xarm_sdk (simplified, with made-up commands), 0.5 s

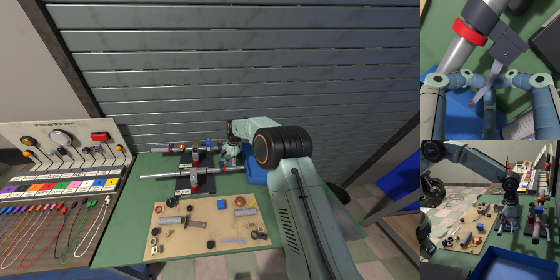R 612 74 106, 1 2 -100, 98 22 1, 9, tips 0 -14 132, 11 6 132, -10 5 132. Base. Camera 56 207 740, 77 -2 -64, -3 -100 0
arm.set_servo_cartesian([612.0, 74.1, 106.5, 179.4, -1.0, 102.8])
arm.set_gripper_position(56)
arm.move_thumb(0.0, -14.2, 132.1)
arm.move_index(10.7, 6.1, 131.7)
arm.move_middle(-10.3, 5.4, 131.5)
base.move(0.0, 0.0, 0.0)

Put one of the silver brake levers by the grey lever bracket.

arm.set_servo_cartesian([611.9, 76.1, 104.5, 179.9, -1.1, 102.8])
arm.set_gripper_position(40)
arm.move_thumb(0.0, -13.2, 132.1)
arm.move_index(9.4, 5.9, 131.4)
arm.move_middle(-9.5, 5.5, 131.6)
base.move(0.2, 0.0, 0.0)
